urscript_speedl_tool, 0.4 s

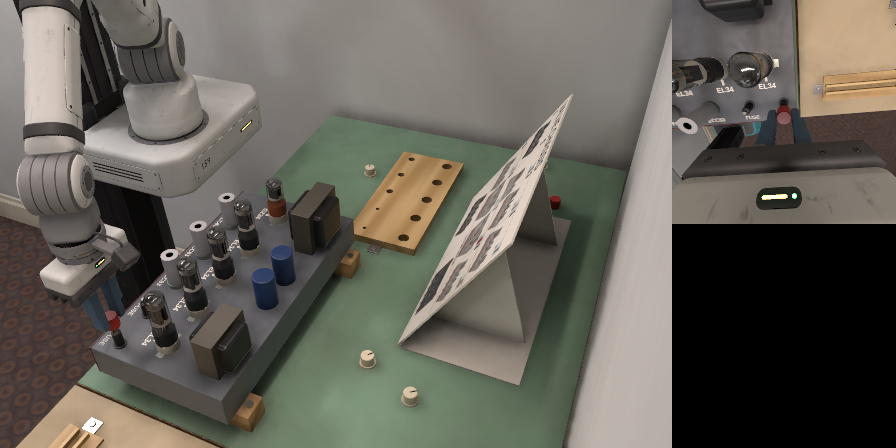R -354 643 623, 0 100 0, -44 0 -90, 20. Base. Camera 795, -3 62 78, 100 6 0

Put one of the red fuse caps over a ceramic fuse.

speedl(in_tool([0.001, 0.001, 0.014, 0.00, 0.00, 0.00]), a=5)
rq_move(221)
set_base([0.000, 0.000, 0.000])
